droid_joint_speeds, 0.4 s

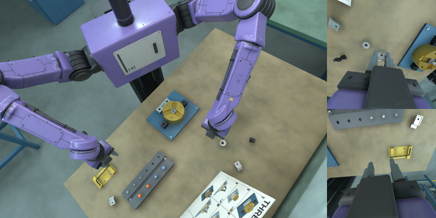R joints 162 48 5 127 -46 -65 28, 399 -311 131, 0 0 -100, 45 -89 0, 47. L joints 124 22 42 98 -34 -68 8, 495 116 101, -6 -4 -100, -86 -50 7, 22. Torso joints 785. Base. Camera 678 -67 898, -44 6 -90, 43 89 -15

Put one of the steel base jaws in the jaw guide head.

[0.01, 0.00, 0.00, 0.00, 0.01, -0.01, 0.00, 0.50, 0.14, -0.12, 0.30, 0.46, 0.05, -0.05, -0.09, 0.86, -0.003, 0.000, 0.000, 0.000]
